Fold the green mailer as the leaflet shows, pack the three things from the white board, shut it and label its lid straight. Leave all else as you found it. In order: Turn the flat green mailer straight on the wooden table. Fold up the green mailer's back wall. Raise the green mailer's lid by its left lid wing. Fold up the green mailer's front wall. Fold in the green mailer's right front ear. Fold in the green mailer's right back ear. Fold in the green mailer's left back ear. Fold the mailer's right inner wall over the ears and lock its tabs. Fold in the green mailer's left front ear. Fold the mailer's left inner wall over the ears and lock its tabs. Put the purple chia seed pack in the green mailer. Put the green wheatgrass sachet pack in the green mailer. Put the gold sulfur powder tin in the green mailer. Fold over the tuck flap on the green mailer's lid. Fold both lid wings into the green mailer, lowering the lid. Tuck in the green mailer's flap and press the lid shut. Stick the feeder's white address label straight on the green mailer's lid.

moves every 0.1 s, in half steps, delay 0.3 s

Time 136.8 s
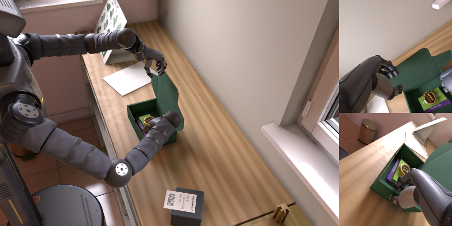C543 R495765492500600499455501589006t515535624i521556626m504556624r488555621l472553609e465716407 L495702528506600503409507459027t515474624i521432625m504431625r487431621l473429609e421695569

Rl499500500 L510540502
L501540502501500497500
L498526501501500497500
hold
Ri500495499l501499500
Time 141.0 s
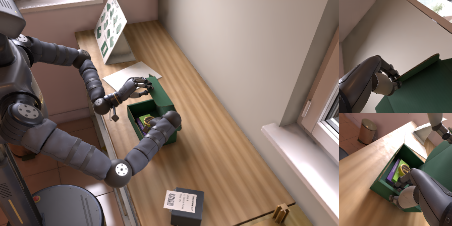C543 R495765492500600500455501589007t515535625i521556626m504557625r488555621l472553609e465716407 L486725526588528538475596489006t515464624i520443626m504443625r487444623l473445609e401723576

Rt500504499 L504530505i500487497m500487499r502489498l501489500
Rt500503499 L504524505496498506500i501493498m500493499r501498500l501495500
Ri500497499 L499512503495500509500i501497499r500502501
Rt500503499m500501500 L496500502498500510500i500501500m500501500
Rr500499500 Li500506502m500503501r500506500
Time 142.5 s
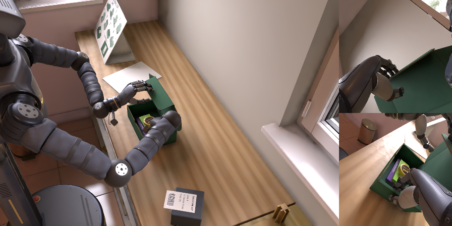C543 R495765492500600500455501589007t515534625i522556627m504556625r487555622l472553609e465716407 L485732526586534538469594487040t515480624i521426626m504425625r488428621l473423609e400724575

R500490500t500496500i500504500m500504500r500504500 L468480530483504525500e475474542
R500478500t500494500i500511500m500507500r500508500l500508500 L471486542470510531500i500501499e459462560
R500466500t500487500i499511499m500512500r500516500l500520500 L471486553459514536500e438454572
R499458503501504502500t500489500i500513499m500512500 L469488562454516539500m500501500e421442578
R502458499503512507500t500493500m500510500r500509500 L469492567454516539500i500498500e411432576
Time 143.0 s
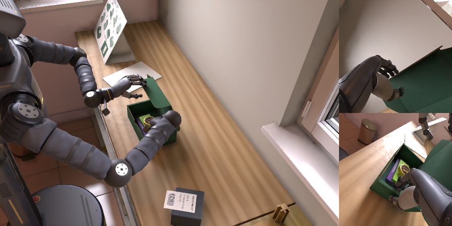C543 R495764491500600499455501589013t515531624i521559627m504559625r487557622l472555609e466716407 L477727529580551532454586478038t515480624i521427626m504427625r488426621l473423609e395721582

R507462490509532516500m500505500r500504500l500506500 L471496566453516537500m499501499e405424567
R511470480514548522500l500503500 L477500565451510531500e405432552
R515476469516552526500 L489502569445500519500m500499500e412448533
R517478464516552526500 L506506576442490509500
R516478462514554526500 L521512585442486507500
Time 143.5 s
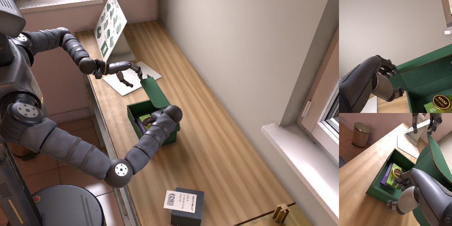C543 R496753491495600503466495594040t515519624i521574626m504574625r487574622l472575609e466713403 L468726544558581494425551458039t515480624i521426625m504427625r488425621l473423609e374704602

R516478467514554526500 L533516582443488506500m500499500
R515478471514552526500 L541516565447490504500
R516474473516552526500 L549512544453498499500
R518470476516554526500 L556510521468510493500
R520468480514554526500e479480454 L553510505482516489500
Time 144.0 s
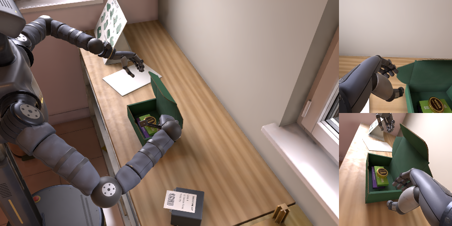C543 R499747483478594525519479596041t515519624i521575626m504574625r487575622l472577609e459714386 L471728563552573455425514436039t515480624i521426625m504426625r488425621l473423609e356695607

R521466484514552526500e484476461 L540510491489514490500
R525466487516552526500 L525514482493508494500
R525466488516554526500 L516518477
R524470491514554526500 L512516479
R526474495514554526500 L506508489
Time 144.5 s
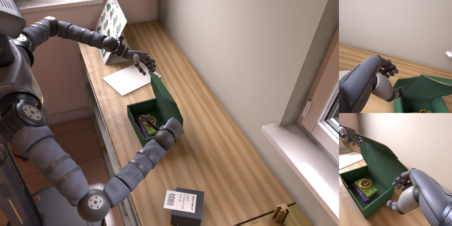C543 R505738478475583550568478570041t515519624i521575626m504574625r487575622l472577609e452710373 L484730568550554433420500440039t515480624i521426625m504425625r488425621l473423609e363697606

R527480501516552526500 L501504497
R527488505516548526500
R529496515517534523500
R538502526519506513500
R538510535520488506500
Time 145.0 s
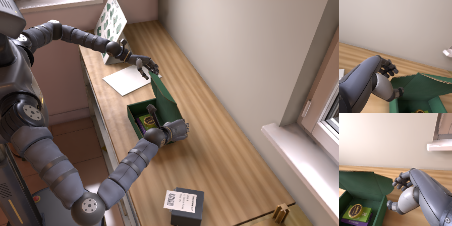C543 R513729477489568573598493521041t515519624i521575626m504574625r487575622l472577609e450710370 L487733564550553431419500441039t515480624i521426625m504425625r488425621l473423609e366700605

R527510536516486501500
R510514533511490499500
R496516530
R489518525
R493510514
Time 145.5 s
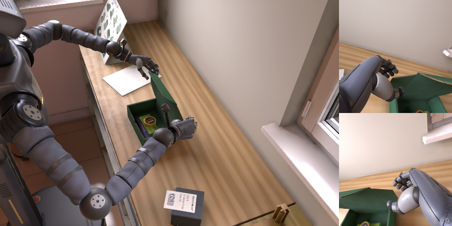C543 R521730484484555582598500519041t515519624i521575626m504574625r487575622l472577609e454714378 L487733564550553432419500441039t515480624i521426625m504425625r488425621l473423609e366700605

hold
hold
hold
hold
hold
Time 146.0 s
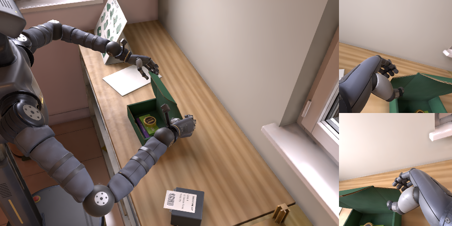C543 R520733490483553583598499520041t515519624i521575626m504574625r487575622l472577609e454717382 L487733564550553431419500441039t515480624i521426625m504425625r488425621l473423609e366700605

hold
R499500498
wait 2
R504500505501498502500t500503500i500496500m500497500r500497500l500498500 L503500501t500498500i500501500m500502500r500502500l500502500
R509500509t500506500i500494500m500495500r500494500l500496500 L505500502t500496500i500504500m500505500r500505500l500504500
R509500511i500494500m500495500l500496500 L506500504l500504500
R507498510500498500500t500505500i500493500m500495500r500494500l500496500 L503500503500498500500t499496500i500504500m500505500r500505500l500505500
R504498505t500504500i500493500m500495500r500494500l500495500 L501500502t499497500i500504500m500505500r500505500l500505500
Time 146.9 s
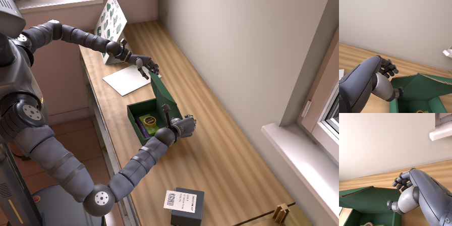C543 R520733490482553583598500521037t515520624i521573626m504573625r487573622l472576609e454717382 L487733564550553432419500441038t515479624i521427625m504426625r488426621l472424609e366700605

Rt500504500i500493500m500495500r500494500l500495500 Lt500497500m500505500r500505500l500505500
R500500500t500505500i500493500m500495500r500494500l500495500 Lt500496500i500503500m500505500r500505500l500505500
Rt500505500i500493500m500495500r500494500l500494500 Lt500496500i500504500m500505500r500505500l500505500
R499500498t500505500i500493500m500495500r500494500l500494500 L498500501500498500500t500496500m500505500r500505500l500506500
R499500498500502500500t500505500i500493499m500495500r500494500l500494500 Lt500496500i500504500m500505500r500505500l500506500
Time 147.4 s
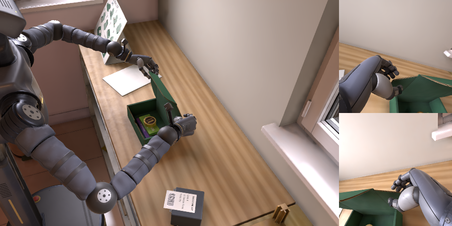C543 R521733492481553583598500522021t515528625i521562626m504565625r487563622l472568609e456717384 L488733565551553432420500440025t515474624i521433625m504435625r488434621l472432609e367700605

Rt500505500i500494499m500495500r500494500l500494500 Lt500496500i500504500m500505500r500505500l500506500
R499500498t500505500m500495500r500494499l500494500 L498500501t500496500i500504500m500505500r500505500l500506500
R499500498500502500500t500503500m500495500r500498499l500494500 L498500501500498500500t500496500i500504500m500505500r500505500l500506500
R497500497500506500500t500500499m500494500l500495500 L497502497500494500500t500496500i500504500m500505500r500505500l501505500
R482502495498518501500t500506498i499498499m500499499r501498499l500494500 L485502487500482500500t500496500i500504500m500505500r500504500
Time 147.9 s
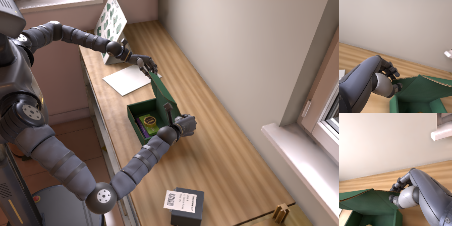C543 R521733491482553583598500521005t515535625i521552625m504557625r487554622l472559610e456717384 L488733565551553432420500440012t515468624i521439625m504442625r488442622l472441609e367701605

R469502494498530501500t501513496i499495498m500499498 L475500478500470500500t500496500i500504500r500501500
R461502496500538500500t501519494i499492497m501499498e453564508 L471500474500460500500t500501500i500504500m500501500
R458502499500546500500t502517494m501497498r500496498e442588531 L472502471500452500500i500504500m500500499e498578461
R459502501503552501500i499491496m501496498l500499500 L474502468499450498500t500498499m500502499l500501500e513580452
R460504505503552501500r501493497 L478504466499448498500t501490498i500502499m500503499r500502499l500503500e531576447
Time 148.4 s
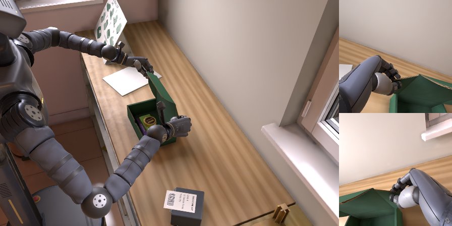C543 R518733490496554584600500505000t515537624i521550625m504554625r488555622l472551610e452720382 L484733563561554442431500427003t515464625i521445625m504448626r487446622l473447609e363708602

R458508508502552499500r501494497 L478504462499448498500t502484496i500504498m500505499r501504498e544572438
R457510511504552498500 L480508456498450496500t503481494i500506497m501507497r501505498e550572427
R455514516508550499500 L481514454498450490500t502483494e550570418
R454518519513546494500i500490496r501497499 L485518452498454486500i499507497m501509496l500501500e545564416
R454524523515538489500 L488522450499462483500e535554418
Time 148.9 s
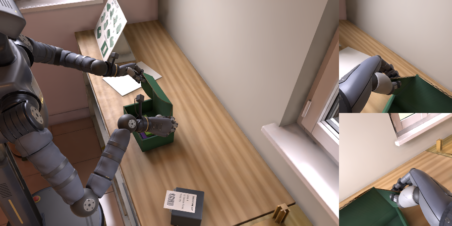C543 R507734490540551576589499454000t515539624i520551625m505553624r487554621l472550610e435745399 L478734555583552481477501403000t515461624i521448625m504447626r487445622l473450609e370731586

R457528526515530489500 L490526450498470481500e519548421
R460532523513520490500 L490532454498480481500e495546427
R465538514509508491500m499498500 L486538465500490485500e473542442
R469544505506502493500 L482544475500498491500e459536457
R474548501505500496500t499515495m500499500 L482548480500502496500e455526470
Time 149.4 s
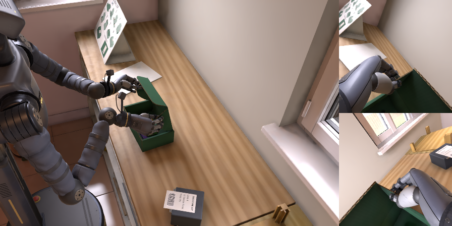C543 R496738493568536564569500427000t517538624i521552626m505552624r488552621l472550610e418755415 L473738544593536510510500401000t516461624i520447625m504448626r488449621l473451609e376746565

R480550500 L486550484501502497500
R482550499500496500500 L488550488499502498500
R487542500500496500500 L490542492499504498500t499484494
R492524501 L495526494i500510496m500507496
hold
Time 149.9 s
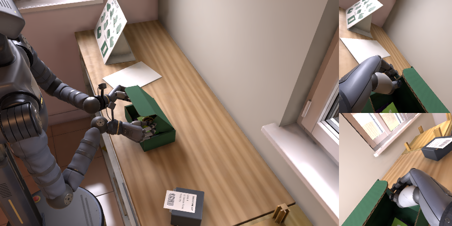C543 R490748491571529564567500426000t516538624i521553626m504552625r488551620l472550610e409757409 L467748540595529513513501401000t516461624i520446625m504448626r488449621l473451609e366752558

hold
R499506507 Lt499484494i500508497
Lt499491497i500504498m501504498
L503506497t500499500i500501500m500501500
L502504495499502503500t500501500i499499500m500499500r500498500l500498500
Lt500503500i499498500m500497500r500497500l500497500
Lt500504499i500497499m500496499r500495500l499496500
Lt499507500i500493500m500494498r500492500l499487501
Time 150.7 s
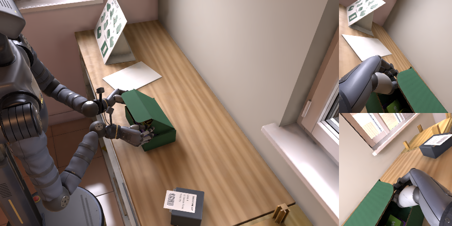C543 R489750491571528565567500426000t516539624i521553626m504552625r488551620l473550610e407757408 L466750540595528512512501401000t516462625i521446625m503448626r488449621l473451609e364752559

L495502498t499514500i500484500m500482499r500483501l500476500
Rt500514495i499487495m499500500 L483500497t499516500i500478499m500476499r500481501l500474499
Ri499486494 L470494496i500480498m501481498l501486499
L455490498i500494500m501493500r500493500l500494499
L447482509506506508500i500503501m501502501l499499500e448496517
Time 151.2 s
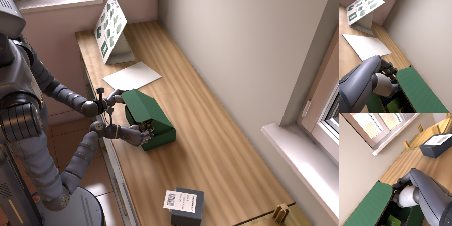C543 R489750491571528565567500426000t516539624i521553626m504552625r488551620l473550610e407757408 L466751539595529511512500401019t516470624i521435625m503437625r488439621l472437610e364752558

L443468530518520525500m500504501e438478552
L449454538527530536500e453456585
L467444533529534540500e485448588
L494432516529534540500i500501500e527454569
L524422496529534540500e576466540
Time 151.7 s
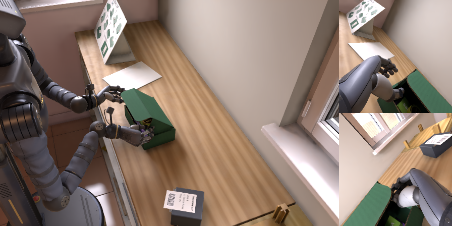C543 R489750491570529565568500427000t516538624i523552626m503553625r488551620l473549610e407757408 L452746542591540505501510401044t515482624i521423625m504423625r488424622l472421609e351747569

L542428476530534541500e608472519
L548450465532534541500
L550474455532536541500
L552488441530536541500
Ri497486494 L555494433530534541500e616468465
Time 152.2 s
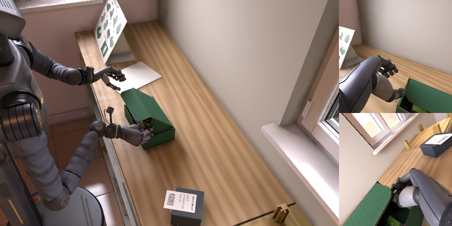C543 R489751492570529565568500427000t516538624i523552625m503553625r488551620l473549610e407757408 L454728542569572494462529412043t515482624i521424625m504424625r488424622l472421609e371738579

L556498430530534541500e612458462
L553506434529534540500e601448465
L550520440528534538500e579454466
L537528455523526531500e552470470
L515528475511512515500
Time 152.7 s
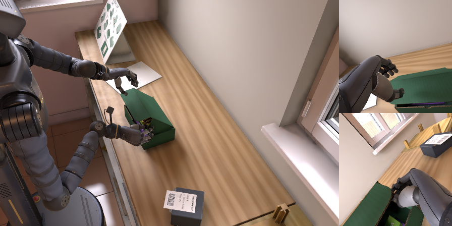C543 R489751492570529565568500427000t516538625i522552625m503553625r488551620l473549610e407757408 L468727525535594501425528440043t515482624i521424625m504424625r488424622l472421609e401727571

L499520494
Rt501515494m501497498 L496510502
L499504503
hold
hold
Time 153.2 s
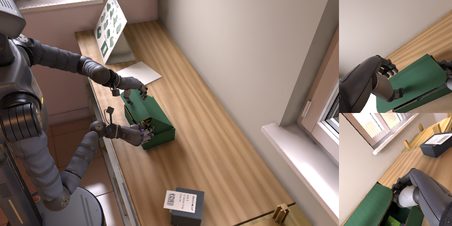C543 R489751492570529565568500427000t515538625i522551625m503553625r488551620l473549610e407757408 L473733517518598510413521456043t515482624i521424625m504424625r488424622l472421609e407724566

Rt501516494m500499500
hold
L501502502
hold
Lt499500501
hold
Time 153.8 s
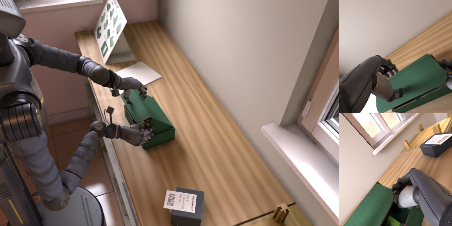C543 R489751492570529565568500427000t515538624i522551625m504552624r488551620l473549610e407757408 L473733517519598510413521456043t515482624i521424625m504424625r488424622l472421609e407725567

hold
hold
Rt501513495i498489495
R500502500t500505499i499496499m500499500
Rt500499500i500501500m500501500r500501500l500501500 Lt499501499
Rt500498500i501502500m500502500r500502500l500502500
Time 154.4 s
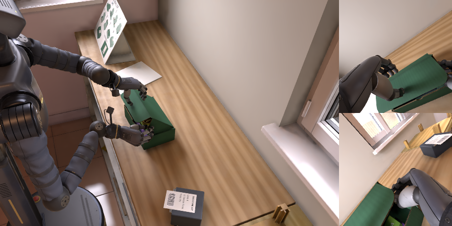C543 R489751492570529565568500427000t515537624i521551625m504552624r488551620l473549610e407757408 L473733517519598510413521455043t515482625i521424625m504424625r488424622l472421609e407725567

R498502501t500497500i501503500m500504500r500504500l500504500
R497500497t500496500i501505500m500505500r500505500l500505500
R485496487t500490500i500513500m500512501r500511501l500516500
R474492477t500483500i499517500m500517501r500516501l499519500e489496470
R472490467497496499500t500477500i499519500m500519501r499526501l499525500 Lt500499500
R480488461493490499500t500478500i499524500m500519501r500521501l497526499
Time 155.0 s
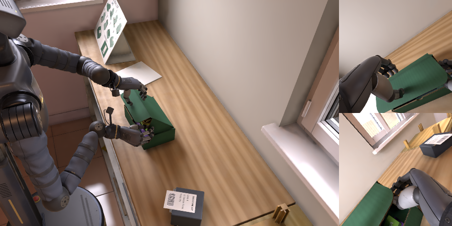C543 R488751491570529565568500427009t515533625i522556626m504557625r488556620l473554609e407757408 L473733518519598510413521455044t515483624i521424625m504424625r488424622l472421609e407725567

R498482457480474496500m500515500l500518499
R514474458470458492500t500494499m500512499r500509500
R521474460465450492500l502502499e577416375
R524482465463450491500e583398383
R528490474461450491500m500501500
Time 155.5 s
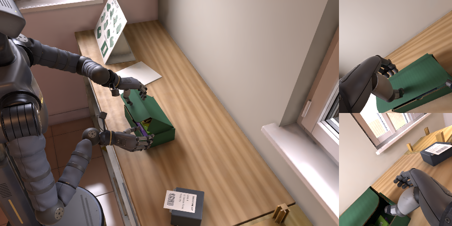C543 R484746480558537573580488442068t515505625i521588626m504586626r488586622l472591609e410749386 L473733518519598510413521455043t515482624i521424625m504424625r488424622l472421609e407725567

R535496484462450493500
R542500492464450492500
R549502497463450491500l499503499 Lt501499500
R555504501464452492500
R556506507464454494500e565432508
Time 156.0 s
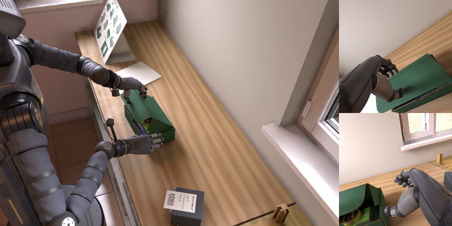C543 R490745475528558576595470488069t515505624i521589626m504589625r488589622l473589609e428726365 L473733518519598510413521455043t515482624i521424625m504424625r488424622l472421609e407725567

R551506512468458493500e560446521
R544504515473462493500e559450528 Lt501500501
R539506518473464493500e560448534
R539512524472462491500
R541516527472462486500
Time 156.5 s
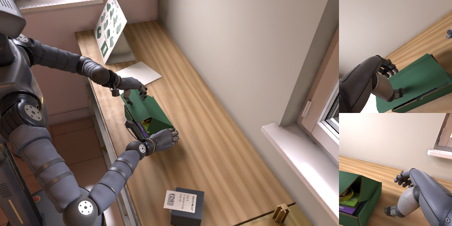C543 R504747476502581558585468542070t515505624i521589626m504589625r488590622l473590609e449703366 L473733518519598510413521455043t515482624i521424625m504424625r488424622l472421609e407725567

R545526532472462482500
R547538540472460482500
R545544545471458480500 Lt500500499
R538548549470454478500
R527548549470454478500
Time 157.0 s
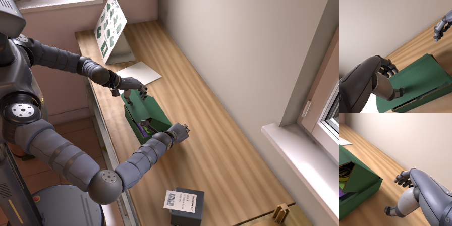C543 R515753482497593537563473573070t515505624i521589626m504589625r488590622l473590609e462692378 L473733518519598510413521455043t515482625i521424625m504424625r488424622l472421609e407725567

R506540548480462485500
R489528549491470491500
R477520555498476495500
R472514559501482497500
R482508537501490497500
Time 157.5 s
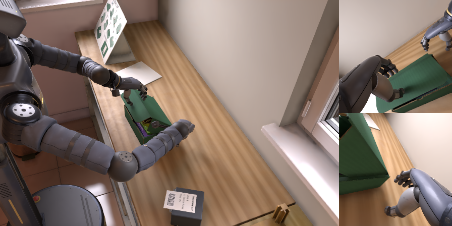C543 R521765494502599515526485595070t515505624i521589626m504589625r488590622l473590609e471699401 L473733518519598510413521455043t516482624i521424625m504424625r488424622l472421609e407725567

R494504511
Lt499500500
hold
R499500498
R494500496 L499502503500502500500
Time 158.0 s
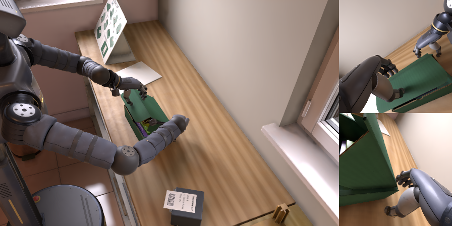C543 R517768504502599515515485598070t515505624i521589626m504589625r488590622l473590609e472703410 L473733518519598510413521455043t516482624i521424625m504424625r488424622l472421609e407725567

R488500492501498502500 L498506505503502497500
R485500491e500492485 L495522509505500491500t499500501
R488498492 L492536510507500486500
L492540506511502480500
L495538502513502475500
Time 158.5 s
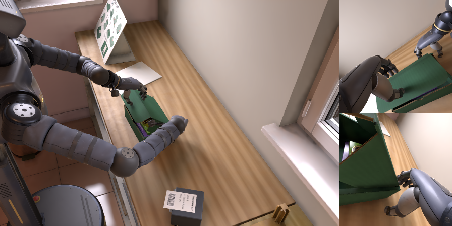C543 R515768502502599515514485598070t515505624i521589626m504589625r488590622l473590609e471703408 L473735519522597511413524456043t515482624i521424625m504424625r488424622l472421609e405726568

L496534502514500472500
L498530501514500472500
L500528500514500472500t500498499e481510506
L503526503515500471500e485506505
L506524504515500471500
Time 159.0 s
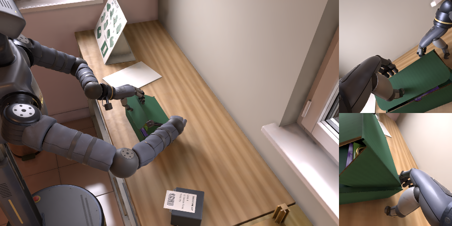C543 R514768502502599515514485598070t515505624i521589626m504589625r488590622l473590609e471702407 L472744519543588521421548461044t514483625i521424625m504424625r488424622l472421609e397731571

L506524504513500475500
L503530501509500485500
Ri502500499 L500534500501500497500
L497528497495500509500t502500500
L495516498490500518500
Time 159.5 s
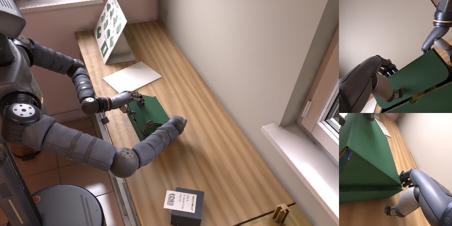C543 R514768502502599515515485598070t515505624i520589626m504589625r488590622l473590609e471702407 L473748520560574530434568468043t514482624i521424625m504424625r488424622l472421609e394733571

L495508498487500524500m500501500e507494501
L495508498486500528500
Ri501500501 L495508498487500530500
R498500501 L495512498485500529500t499500500m500502500
L494520496486500528500
